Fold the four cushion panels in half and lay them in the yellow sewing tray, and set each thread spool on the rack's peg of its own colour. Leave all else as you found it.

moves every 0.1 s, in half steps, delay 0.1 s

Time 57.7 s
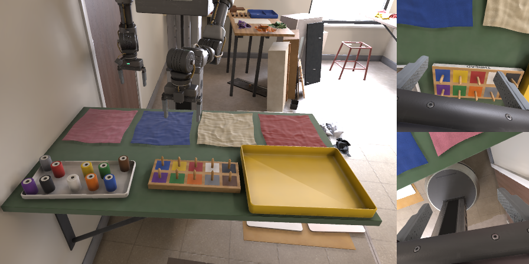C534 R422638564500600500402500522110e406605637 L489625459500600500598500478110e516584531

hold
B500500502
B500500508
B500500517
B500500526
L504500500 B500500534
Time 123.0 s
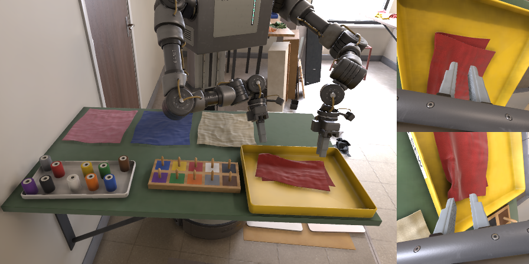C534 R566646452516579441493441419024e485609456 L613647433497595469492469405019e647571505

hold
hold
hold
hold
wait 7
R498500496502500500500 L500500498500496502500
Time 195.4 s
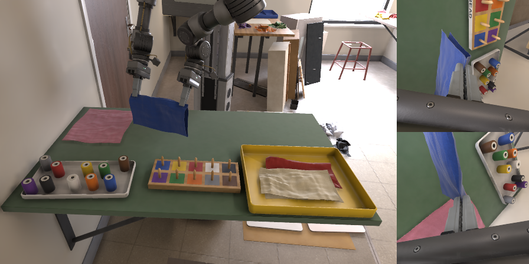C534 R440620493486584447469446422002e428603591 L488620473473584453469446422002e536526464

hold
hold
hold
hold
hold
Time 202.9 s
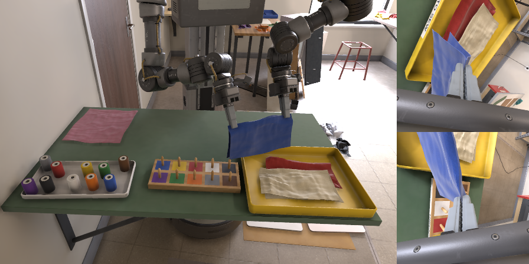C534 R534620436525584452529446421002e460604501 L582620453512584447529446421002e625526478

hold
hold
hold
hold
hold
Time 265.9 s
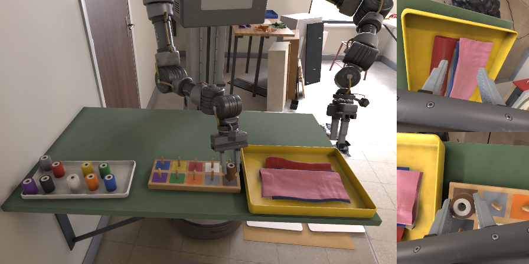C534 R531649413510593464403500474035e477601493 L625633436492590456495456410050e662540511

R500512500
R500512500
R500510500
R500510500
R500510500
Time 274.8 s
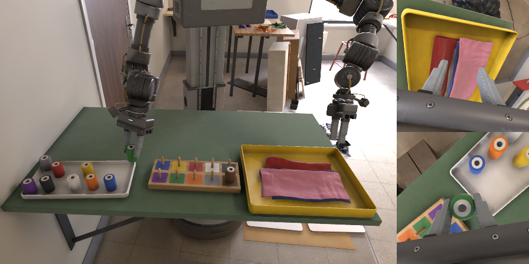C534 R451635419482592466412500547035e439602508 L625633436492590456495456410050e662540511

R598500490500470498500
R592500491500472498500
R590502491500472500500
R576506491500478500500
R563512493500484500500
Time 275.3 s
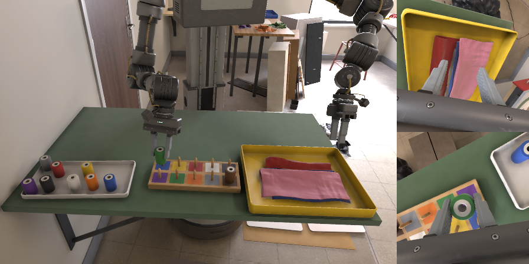C534 R475636416491592463403500524035e447603503 L625633436492590456495456410050e662540511

R545516495500492498500
R532516498500494498500
R516510500
hold
hold
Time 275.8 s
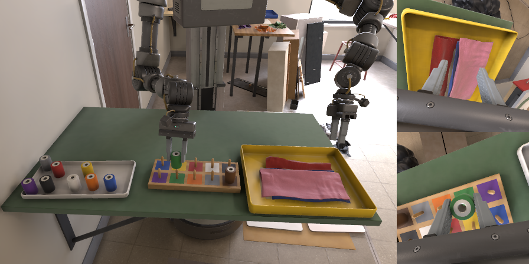C534 R486639415494593463401500515035e452603501 L625633436492590456495456410050e662540511

hold
R500502500
R500504500
R500506500
R498510500
R498512500
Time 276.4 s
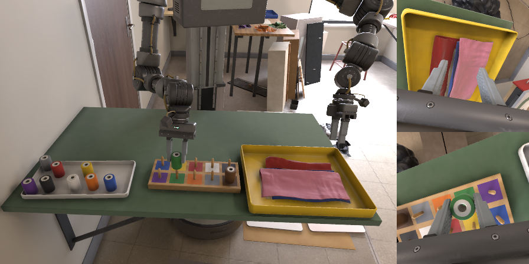C534 R486640415494593463401500515035e452604502 L625633436492590456495456410050e662540511

R500512500
R500510500
R500512502
R500512502
R500512500
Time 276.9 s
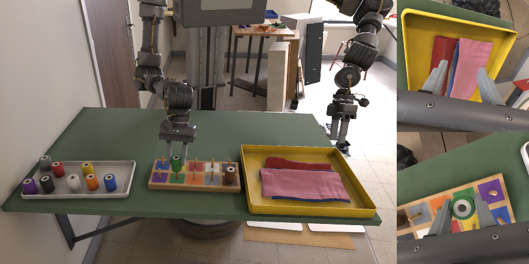C534 R486643415494593463401500515035e453604503 L625633436492590456495456410050e662540511

R500512500
R500512500
R500512500
R500512500
R500512500
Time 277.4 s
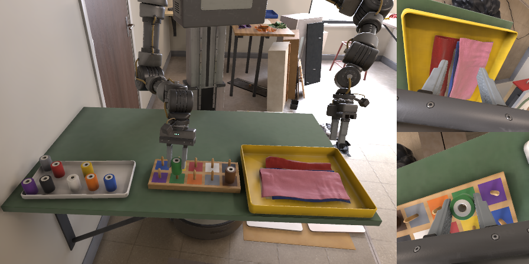C534 R486646415494593463401500515035e454604504 L625633436492590456495456410050e662540511

R500512502
R500510500
R500510500
R500510500
R500512500
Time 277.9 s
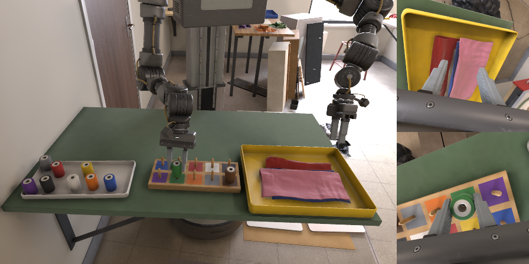C534 R486649415494593463401500515035e455605504 L625633436492590456495456410050e662540511

R500512500
R500512500
R500512500
R500510500
hold
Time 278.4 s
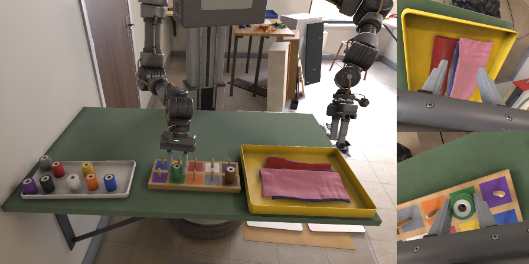C534 R486652415494593463401500515035e456605505 L625633436492590456495456410050e662540511

hold
R498502502500500500512
hold
hold
hold
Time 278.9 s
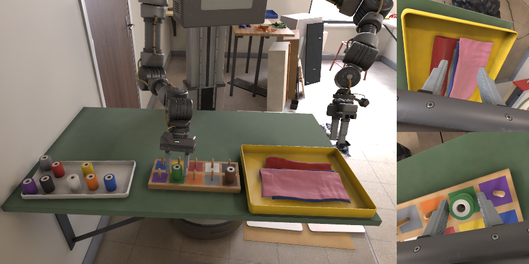C534 R486653415494593463401500515047e456605506 L625633436492590456495456410050e662540511

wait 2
R502478500
R498458500
R484440496500504500500
R464438494500508500500
R435452490500516500500
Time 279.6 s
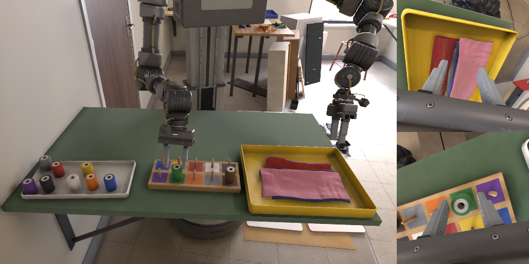C534 R484644415494593463401500517047e454604504 L625633436492590456495456410050e662540511

R409474487502526500500
R401492488502534500500
R403500488500538502500
R407504489500538502500
R407504489500538500500
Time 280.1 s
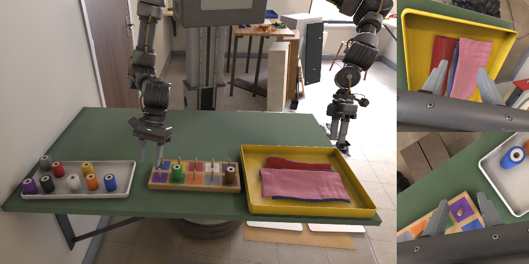C534 R462640412484593466409500541047e446603502 L625633436492590456495456410050e662540511

R407506489500538500500
R407510489500538500500
R411518487500532502500
R417526490500522502500
R432528492500514500500
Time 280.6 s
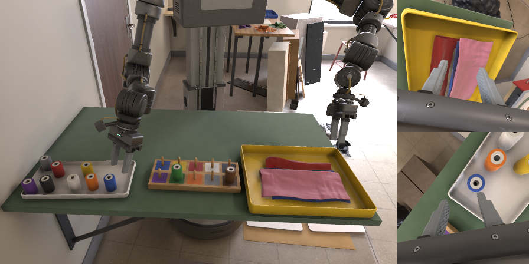C534 R439643409475593472426500567047e442601499 L625633436492590456495456410050e662540511

R452526494498508500500
R476514497
hold
hold
hold
R500510500
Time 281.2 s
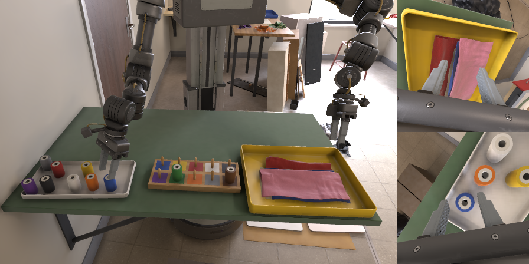C534 R430647408473593473429500570047e444601499 L625633436492590456495456410050e662540511

R500518500502500500500
R500526500
R500528500
R500532502
R500530500
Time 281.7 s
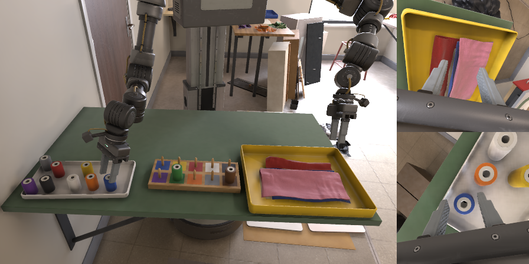C534 R430652408473593474429499570047e446602499 L625633436492590456495456410050e662540511

R500528500
R500522502
R500512502
hold
hold
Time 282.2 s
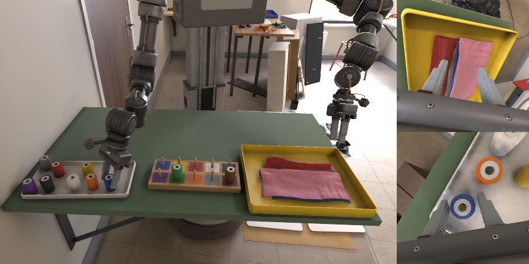C534 R430658408473593474429499570047e448602499 L625633436492590456495456410050e662540511

R500500500
hold
R500500500500502500497
hold
R498500500500500500500
R500500500500498500497
hold
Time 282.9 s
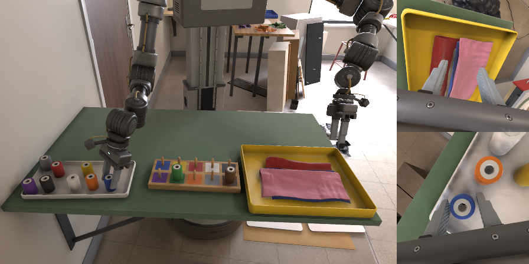C534 R430658408473593474429499571044e448602499 L625633436492590456495456410050e662540511

R500500500500500500497
hold
R500500500500500500497
hold
R500498500500500500497
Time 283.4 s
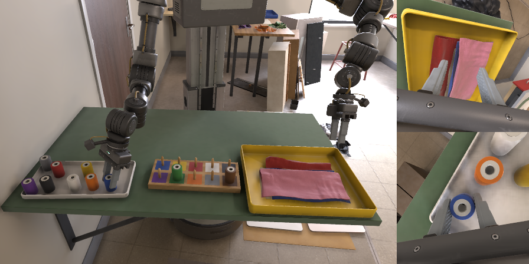C534 R430658408473593474429499571035e448602499 L625633436492590456495456410050e662540511

hold
hold
R500500500
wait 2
R500484500
R500464500
R500444502
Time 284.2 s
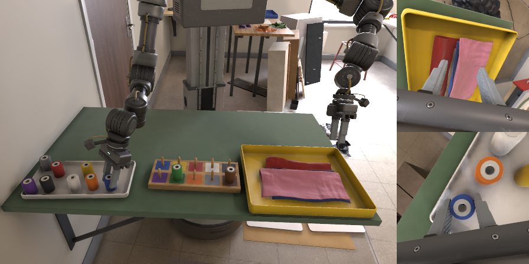C534 R430657408473593474429499571035e448602499 L625633436492590456495456410050e662540511

R502430502
R513422508500498500500
R528424515500494500500
R549444530500486500500
R564466538500480498500
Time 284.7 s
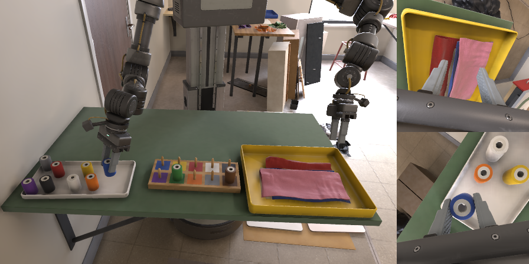C534 R433640409474593473428500569035e440600499 L625633436492590456495456410050e662540511

R571486543500474498500
R572496541500470500500
R572502541502468500500
R572502541502468500500
R573500543500468500500
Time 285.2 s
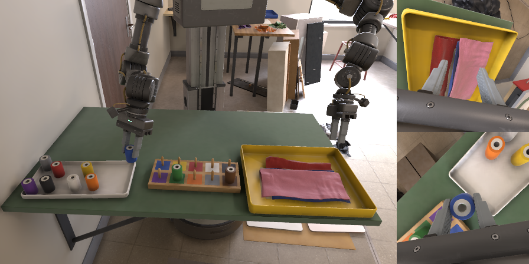C534 R450635419480593468414500551035e437602507 L625633436492590456495456410050e662540511

R573500543500468500500
R570506541500472498500
R562512536500480498500
R549516528500488500500
R534516520500494500500
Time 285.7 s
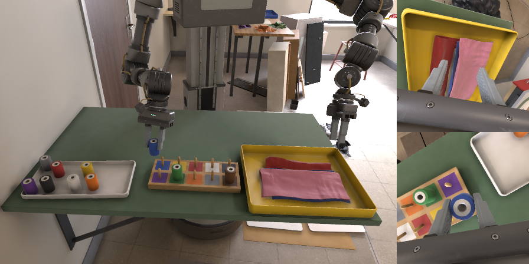C534 R467637430489593464404500529035e437603515 L625633437492590456495456410050e662540511

R517512510
hold
R500500500500498500500
hold
R500500500
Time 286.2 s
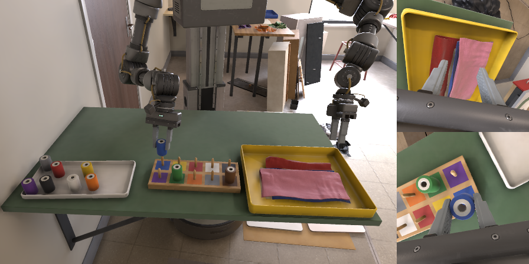C534 R472639432490593464403500526035e436603515 L625633436492590456495456410050e662540511

hold
R500502502
R500504502
R500506502
R502510502
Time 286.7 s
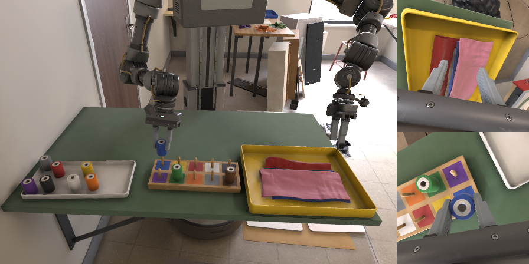C534 R472640432490593464403500526035e436603515 L625633436492590456495456410050e662540511

R502512500
R500512500
R498512500
R500512500
R500512500
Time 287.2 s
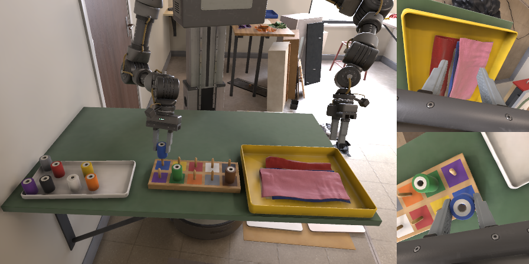C534 R472643432490593464403500526035e437603517 L625633436492590456495456410050e662540511

R500510500
R500512502
R500512502
R500512502
R500512502
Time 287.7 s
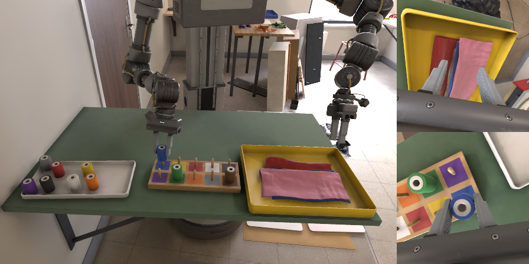C534 R472646432490593464403500526035e438604518 L625633436492590456495456410050e662540511

R502510502
R502510502
R502512502
R500514502
R500512502
